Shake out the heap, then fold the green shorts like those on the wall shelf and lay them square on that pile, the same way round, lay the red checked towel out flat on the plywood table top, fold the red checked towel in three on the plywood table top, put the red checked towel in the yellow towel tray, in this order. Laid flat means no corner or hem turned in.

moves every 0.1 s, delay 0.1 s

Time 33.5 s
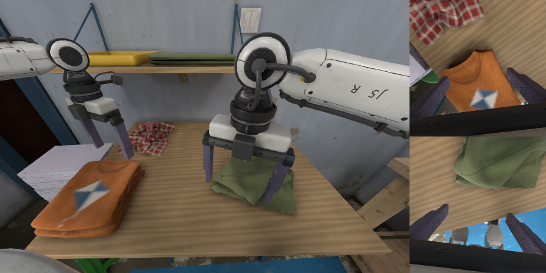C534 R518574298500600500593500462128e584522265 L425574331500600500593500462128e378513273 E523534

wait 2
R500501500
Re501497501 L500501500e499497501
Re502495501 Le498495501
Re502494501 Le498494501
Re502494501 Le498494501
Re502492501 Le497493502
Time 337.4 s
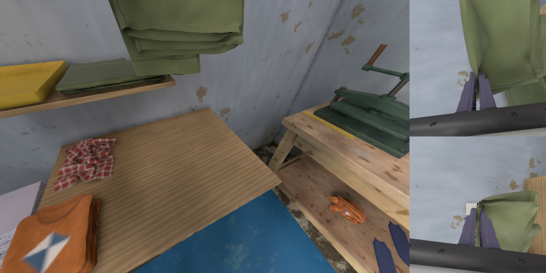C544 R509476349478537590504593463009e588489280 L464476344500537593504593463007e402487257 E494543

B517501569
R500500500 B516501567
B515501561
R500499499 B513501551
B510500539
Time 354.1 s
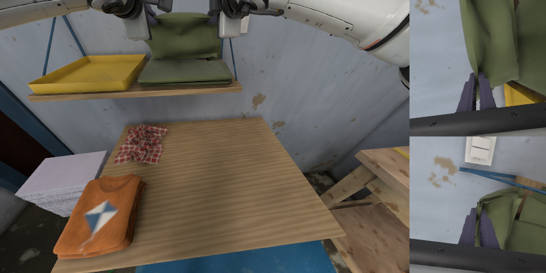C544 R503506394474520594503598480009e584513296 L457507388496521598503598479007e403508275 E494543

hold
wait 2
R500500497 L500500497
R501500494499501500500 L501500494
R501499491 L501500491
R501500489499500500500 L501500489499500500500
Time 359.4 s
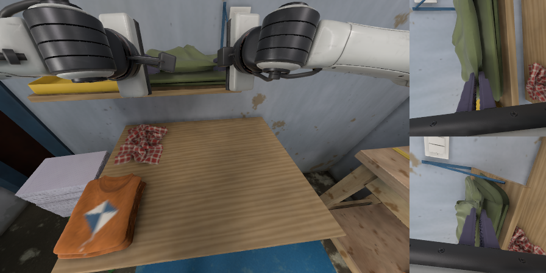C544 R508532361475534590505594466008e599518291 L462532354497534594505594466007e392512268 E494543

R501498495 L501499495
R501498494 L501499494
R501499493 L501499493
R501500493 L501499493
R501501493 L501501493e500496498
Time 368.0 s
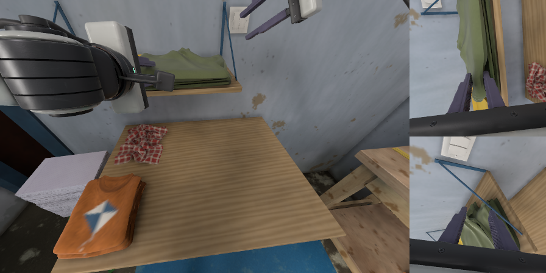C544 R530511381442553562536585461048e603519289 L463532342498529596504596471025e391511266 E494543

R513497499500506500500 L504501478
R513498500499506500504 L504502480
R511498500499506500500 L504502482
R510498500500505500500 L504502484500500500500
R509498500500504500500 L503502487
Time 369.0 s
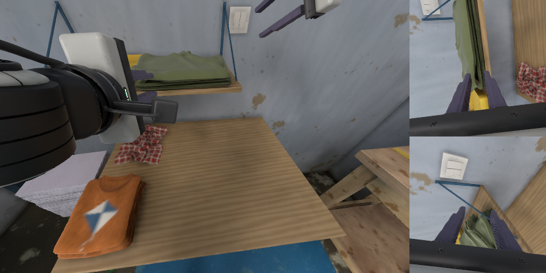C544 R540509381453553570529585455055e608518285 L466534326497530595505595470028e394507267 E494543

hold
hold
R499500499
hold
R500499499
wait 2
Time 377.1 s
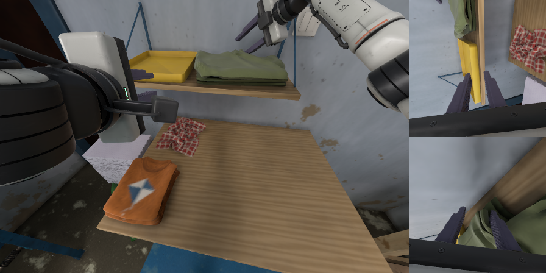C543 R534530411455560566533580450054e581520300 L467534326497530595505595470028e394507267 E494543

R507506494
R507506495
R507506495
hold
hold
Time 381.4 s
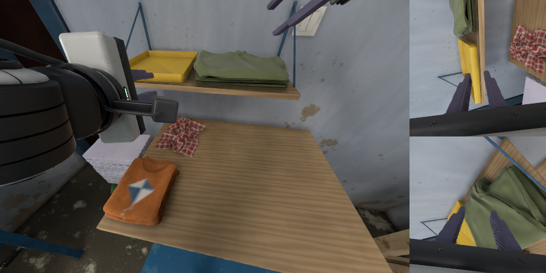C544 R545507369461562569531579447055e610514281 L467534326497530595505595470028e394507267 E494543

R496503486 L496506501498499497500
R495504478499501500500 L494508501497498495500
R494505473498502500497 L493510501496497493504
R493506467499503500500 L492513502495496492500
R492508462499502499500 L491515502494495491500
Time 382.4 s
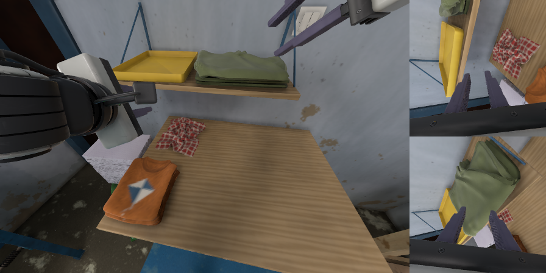C544 R538514338467564570528577442049e618514273 L458547328495547588535584458032e387516265 E494543

R484523485499494489500 L489517502494495490505
R483527490499493488500 L490517503494495490500
R482529493498493488500e489495510 L490517502494495490500
R483530495498493488500 L490516502494496490500
R483528495499493488497 L490516502494496490500
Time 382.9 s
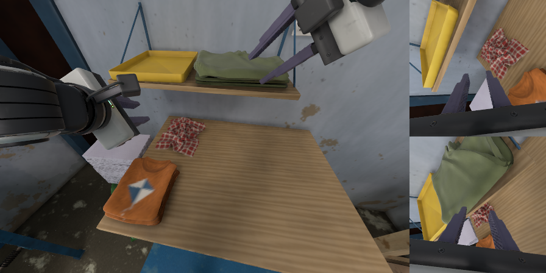C544 R529528331474571565549568445049e614513276 L453556329497557582554570453037e381523261 E494543

R483528495499493488500 L490517502493495490500e490507489
R483529495499493488496 L491516502494495490503
R483529494499493488500 L491517503494495490500
R482528494499493488500 L491518504494495490500
R483528495499493488500 L491520506493494491500
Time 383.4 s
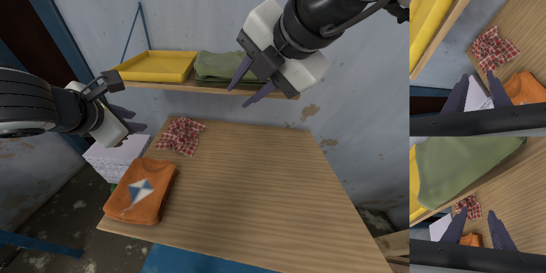C544 R520544328483577561570553452045e605511284 L447565331502566575570552452040e376528255 E494543

R483529495499494488500 L491521507493493492500
R483528495499494488500 L491522508494493492500
R483528495499493488497e472496513 L491522508494492492500
R483529496499493488500 L492522508493492492500
R483530498499493489500 L493522508493493492500
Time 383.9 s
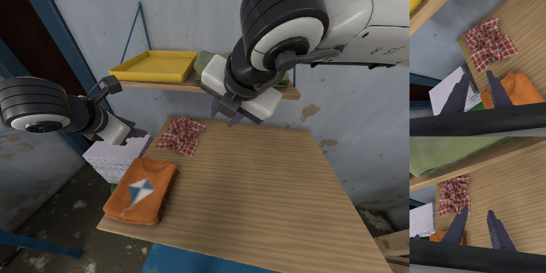C544 R511558326493581559584536460042e591510292 L443576334504574567583536456040e374534253 E494543

R481532502499492491500 L492522509494493492500
R480534506498492493500 L492521509494493492500
R480535508497492494500 L492521508494493491500
R479536509497491494500 L492521508494493491500
R478536510497491494500 L492522508493493492500e501503502
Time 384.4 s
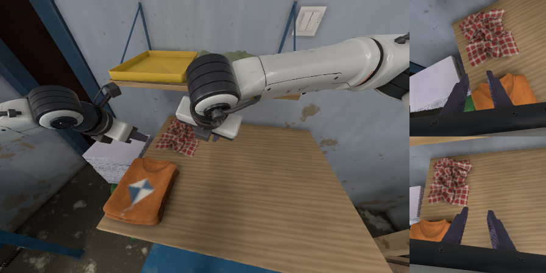C544 R500578328499583555595519474042e576515299 L438589339508581558593515466040e374539253 E494543

R478536510497491494500 L492522509493493492500
R480537511497492495500 L494522510494492492500
R481536513498492495500 L495523511494493492500
R482536515498493496500 L497525516496496495500
R484535517498495497500 L499526520498498498500
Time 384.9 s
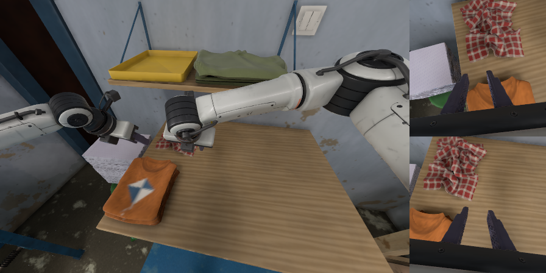C544 R488598334501586551599506488042e563524303 L434601345514586549598497478040e375542255 E494543

R488534520 L501528522
R490532522500499500500 L502527523
R492528521 L503525521
R494524518 L502521519
R496518514 L502516515
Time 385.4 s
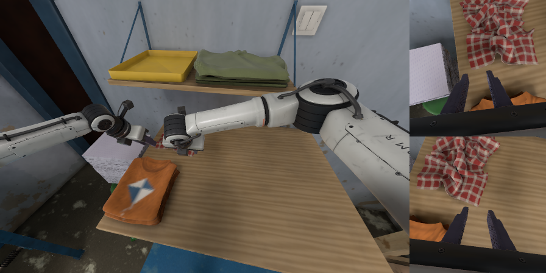C544 R482615345501587549600503491042e554535304 L435616357514587548598496479040e382548263 E494543

R498513511 L501512510
R498507506 L501506506
hold
hold
hold
hold
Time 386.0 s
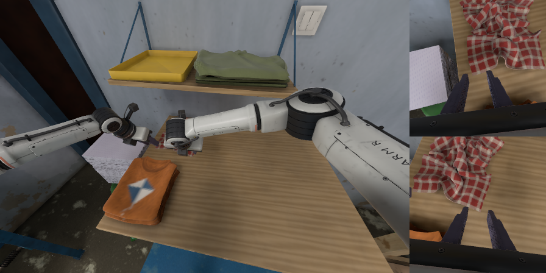C544 R481620349501587549600504491042e552539304 L436620361514587548598496479040e385551266 E494543

hold
R500502502 L500503502
R501505504 L500505504
R501509507500501500500 L501508506500499500500
R501510508 L500510508
R501511509501501499500 L500511509
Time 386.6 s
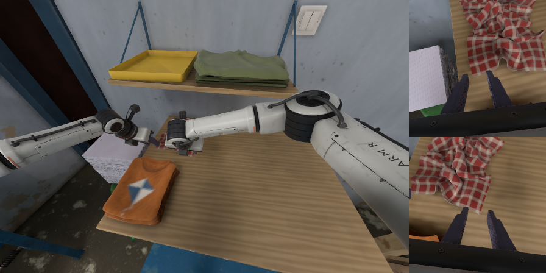C544 R481623351501587549599504490042e551540304 L436623363514587548598496480040e386552267 E494543

R502512510501502499497 L500512510e508503506
R502513509 L500513509e509501508
R501513509500501500500 L501513509500499501500e509504506
R501512508 L501512508
R501511506 L501511506
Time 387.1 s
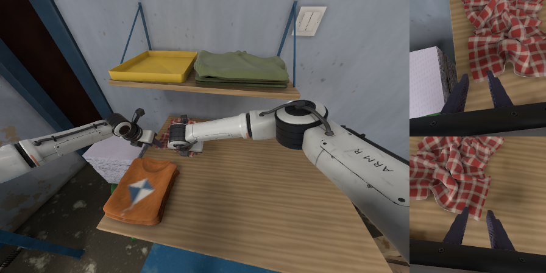C544 R482630356503587550599503488039e548545303 L436630368512587548598497481040e391555271 E494543

R501510504 L500509504
R500508502 L500508502
L500505501
R500501500
hold
R500501500500501500500 L500501500
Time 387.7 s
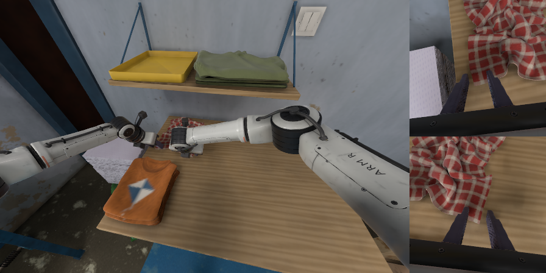C543 R482634358503587550599503488039e547548303 L436634369512587548598497481040e393557272 E494543

hold
hold
R500502500 L500502500
R500503500 L500504500
R500504500 L500505500
R500505500 L500506500
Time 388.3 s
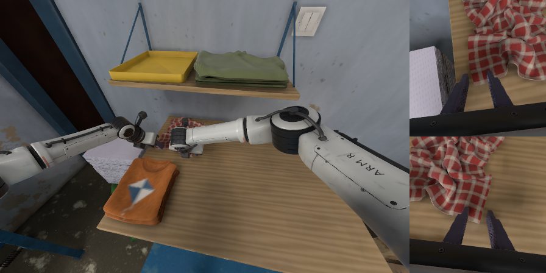C543 R482634358504586550599503487039e547548303 L436634370512586549598497481040e393558273 E494543

hold
hold
L500505500
R500504500499500500495 L500505500499500500494
hold
R499504501 L501504500
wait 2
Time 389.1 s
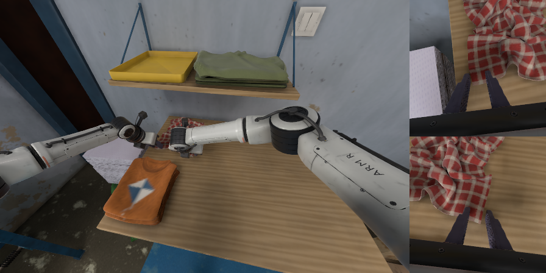C543 R482634358504586550599503487035e546548303 L436634370512586549598497481034e393558273 E494543

hold
R500504500500500500494 L500504500500500500495
R499504500
L500504500
hold
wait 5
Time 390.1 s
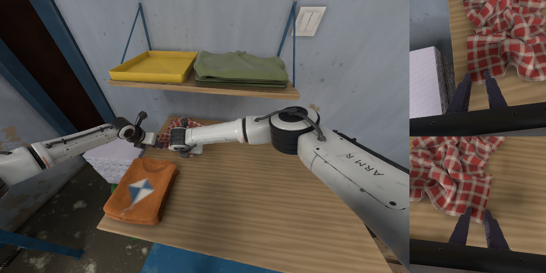C543 R482634358504586551599503487028e546549303 L437634370513586549598497481028e393558273 E494543

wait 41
R500504500499499500495 L500504500499500500494
R499504500 L501504500
hold
R499504500500500500497
R500504500500500500490
hold
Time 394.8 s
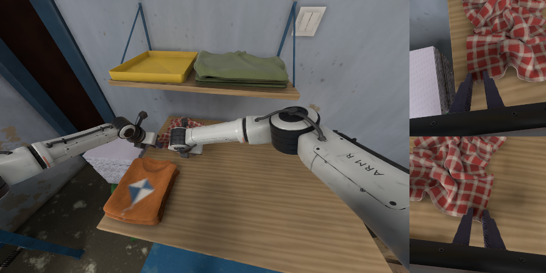C543 R481634358503586551599504488021e546549303 L437634370513586549598496481022e393558273 E494543

R502504501499500499509
hold
hold
R500504500
R500504500499501500495 L500505500500500501495
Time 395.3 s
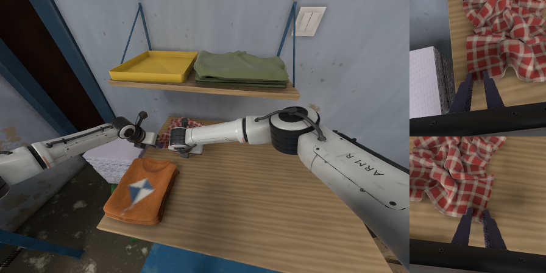C543 R481634358503586551599504488023e546549303 L437634370513586549598496481022e393558273 E494543

hold
hold
L500505500
R500504500500500499500 L500505500499500500497
hold
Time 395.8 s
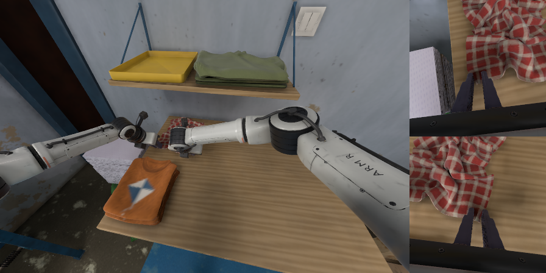C543 R481634358503586550599504487018e546549303 L437634370512586549598497481017e393558273 E494543

hold
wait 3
L499505500499500500503
hold
L499505500500500501500
hold
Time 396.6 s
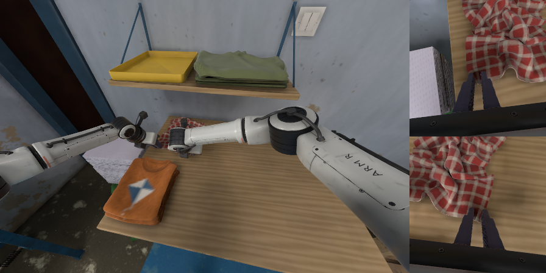C543 R481634358504586551599504487017e546549303 L437634370513586549598496481018e394558273 E494543

L499505499499500500497
L499505499499500500500
hold
L499505500499500501509
hold
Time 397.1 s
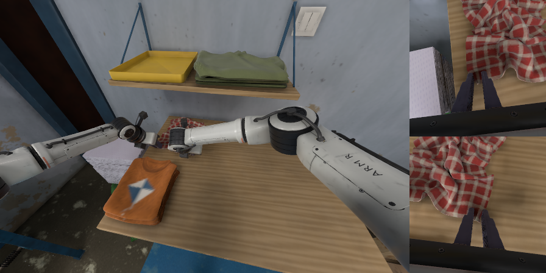C543 R481634358504586551599504487017e546549303 L437634370513586549598496481017e393558273 E494543

L499505500
hold
hold
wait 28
R500504500499500500494 L499505499500500500495
L500505499
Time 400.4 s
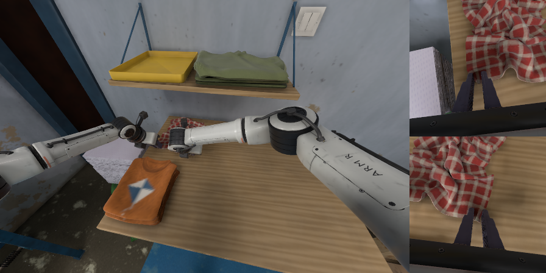C543 R481634358504586551599504487017e546549303 L437634370513586549598496481016e394558273 E494543

hold
hold
hold
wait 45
R500504501499500499497 L499505500499500501496
R500504501499500499497 L500505500
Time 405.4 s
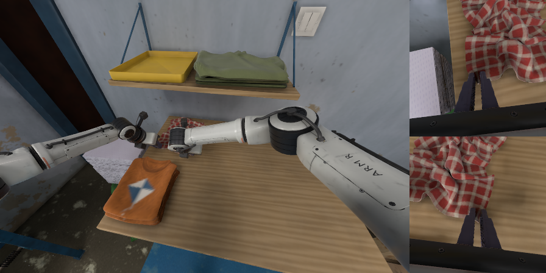C543 R481634358503586551599504487012e546549303 L438634370513586550598496481011e393558273 E494543

R500504500500500500497
R500504500500500500504
hold
L499505499499500500500
R500504501499500500495 L499505499499500500495
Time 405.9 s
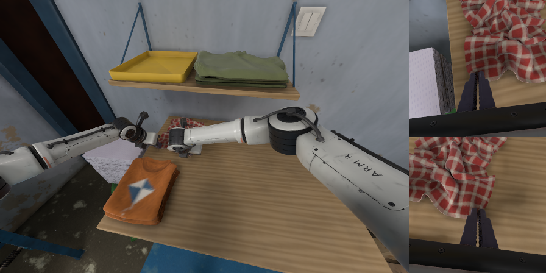C543 R481634358503586551599504487006e545549303 L438634370513586549598497481005e394558273 E494543

hold
L500505499
hold
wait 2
R501500499 L500501497
R502495497 L499496494
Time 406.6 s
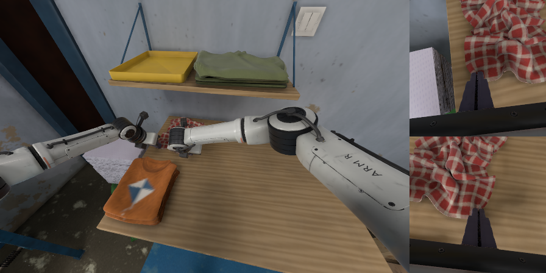C543 R481634358503586551599504487002e545549303 L438634370513586549598497481002e393558273 E494543

R504488495500502500500 L499489491499501500500
R505482493500503500500 L500482490499502499500
R507479490 L501479488
R508477489499502500500 L503477486499501500500
R509476489 L504475486e490486494
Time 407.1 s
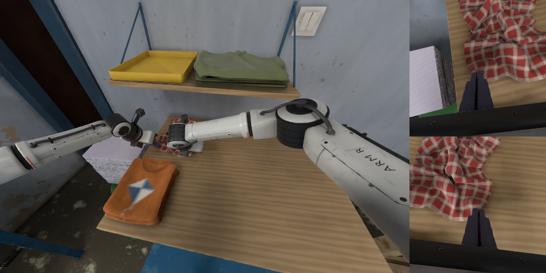C544 R483627354504586550599504485002e549544304 L438627364514587548598496479002e389555269 E494543

R510475487 L506475486e492484496
R512475486 L507476486
R512476487500499500500 L508476486
R512476487 L509476486
R512476486 L509475486499499499500
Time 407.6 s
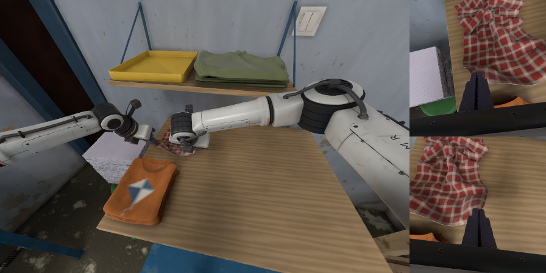C544 R489613348504586550599505484002e558534304 L441613356514587548598496479002e384548266 E494543

R512475487 L509475486
R513475488 L510475487500500500500
R515476489500499499500 L511476488501499500500
R516476491501498499500 L513476489501498500500
R516476493502498499500 L514476490501498500500
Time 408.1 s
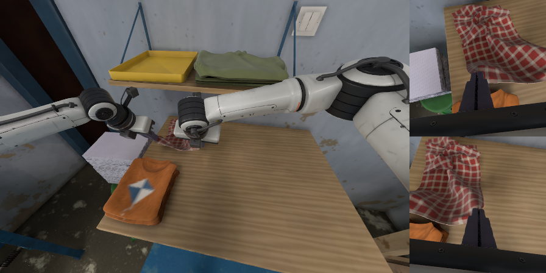C544 R496599341504586550599504486002e567526303 L447600349514587548598495480002e383543265 E494543

R517476493 L516475491502498500500
R517476493501499500500 L516476491502498500500e504486504
R518475494502498500500 L516476490502499500500
R518476494502498499500 L516476490502499500500
R518476494502498499500 L516476491502498499500
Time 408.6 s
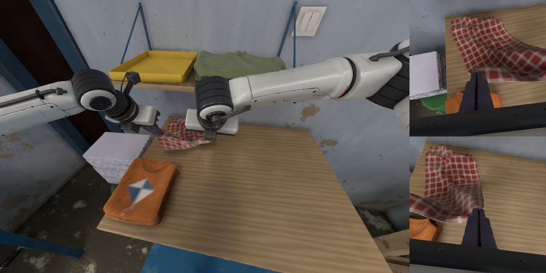C544 R505586337502584553599505489002e579519300 L455586344512585552599496484002e385537267 E494543

R518476494502498499500 L516476491501498499500
R518476494502498500500 L516475490501498500500
R517475494502498500500 L516476490502498500500
R518475494502499499500 L516475491502498500500
R517475495502499499500 L515475491502498500500
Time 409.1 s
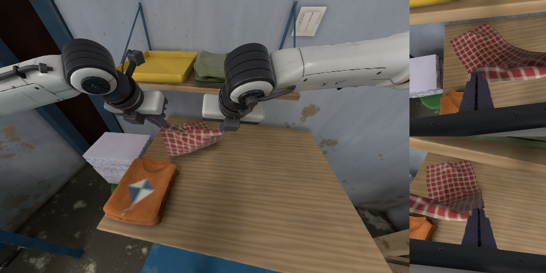C544 R515572334500582557600505494002e590513294 L464573339511583555599496487002e389531271 E494543

R516475496502498499500 L514474492502498499500
R514473497503498499500 L513473493503498499500e511482504
R513473497503498500500 L512473495503498500500
R512472498503498500500 L511472495503498500500
R512471499503498500500e511490486 L511471496504498500500
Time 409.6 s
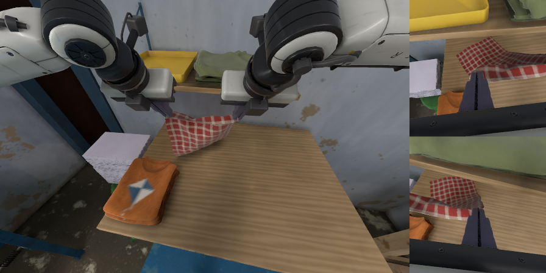C544 R524558331498579561600504497002e600509287 L472558335509580560599496491002e395522274 E494543

R511471499504499499500 L511471496504498500500
R511471499504499499500 L510471496504498500500
R511471499504498500500 L510471496504498500500
R511471500504498500500 L510471496503498500500
R510471500503498500500 L510470496504498500500
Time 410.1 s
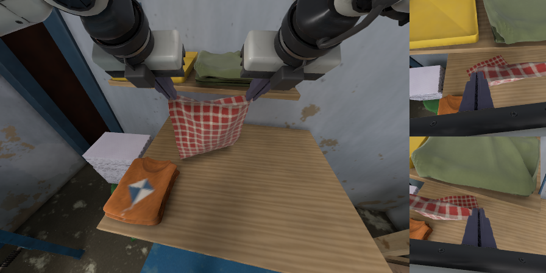C544 R530542331497575566600504501002e606505280 L477542332506575565600496494002e402513276 E494543

R508470500503498499500 L508470496504498499500e510481496
R505469500504499499500 L505470497503499499500
R503469500504499500500 L502470498503499500500
R501470501503498500500e499490493 L501470499503498500500
R501472502503498500500e498489493 L501471499503498500500
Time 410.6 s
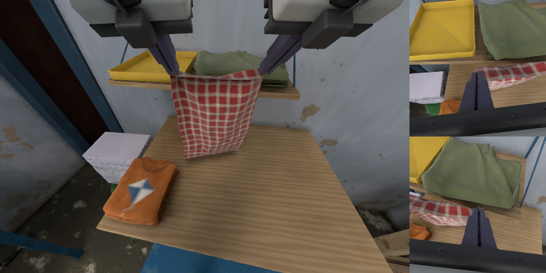C544 R534525331495570571600503504002e608501276 L481525330505571570600496497002e408503274 E494543

R500474501503499500500 L500474499503499500500
R499477501503499500500 L500478499503499500500
R499482501 L500483499
R500487501 L500487500502499500500
R501493500501500500500 L500493500
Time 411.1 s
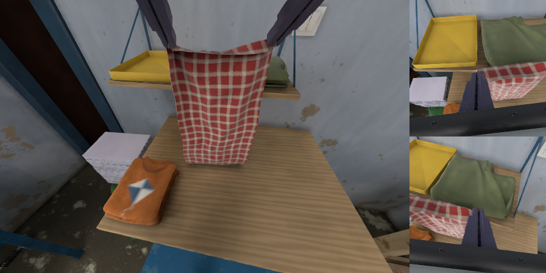C544 R534512331493567574600503507002e607497273 L481512330503568573600496499002e411497272 E494543

R500498500
hold
hold
hold
hold
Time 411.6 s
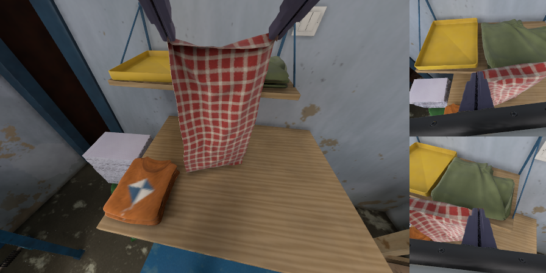C544 R534510331493567574600503507002e606496273 L481511330503567574600496499002e411497272 E494543

hold
L500500501
hold
hold
hold
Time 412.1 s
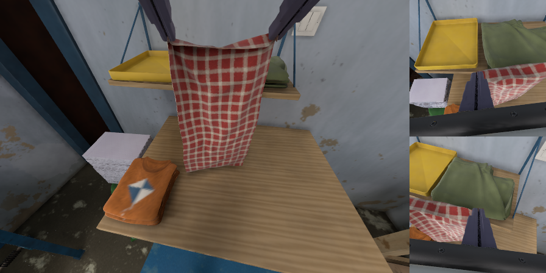C544 R534510331493567574600503507002e606496273 L481511330503567574600496499002e411497272 E494543

hold
hold
hold
hold
hold
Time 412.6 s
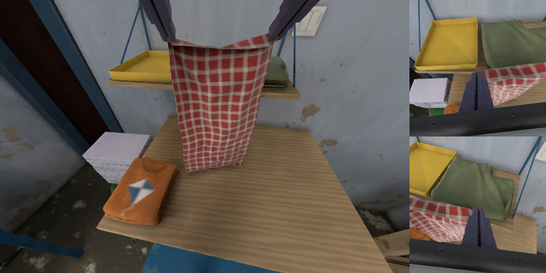C544 R534510331493567574600503507002e606496273 L481511330503567574600496499002e411497272 E494543

hold
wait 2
B497500498
B487500492
B475500485
B463501477
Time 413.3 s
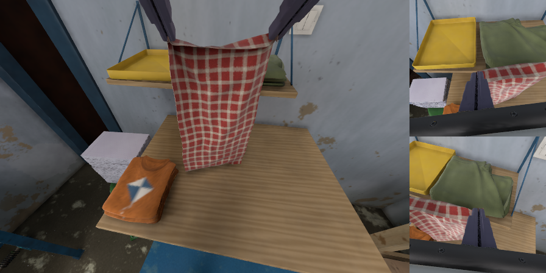C544 R534510331493567574600503506002e606496274 L481511330503568574600496499002e411496272 E494543

R502498496 B453501471
B445502467
B440502464
B437502462
B437502461
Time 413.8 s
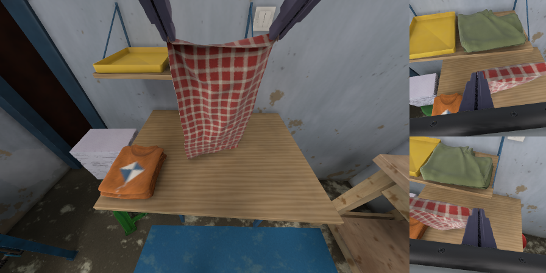C544 R534510331493567574600503507002e605496278 L481511330503567574600496500002e410497274 E494543

L501500500 B439502462
B444502466
B452502470
L498501501499501500500 B461501476
B472501483
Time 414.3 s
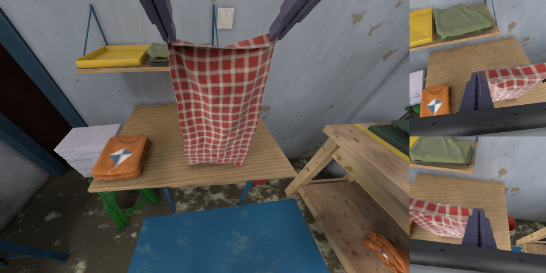C543 R534510331493566574600503507002e606496277 L482510330503567574600496500002e411497274 E494543

R499501503499500500500 B484500490
hold
R499502503 L499501503
hold
hold
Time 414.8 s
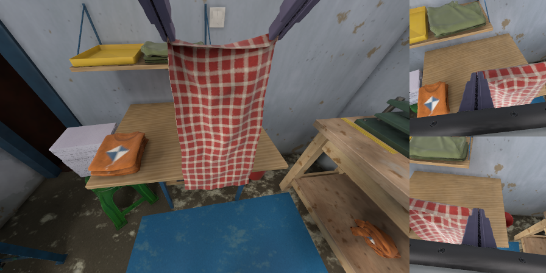C544 R534510331493567574600503507002e606496273 L481511330503568573600496499002e411497272 E494543

hold
hold
hold
hold
hold
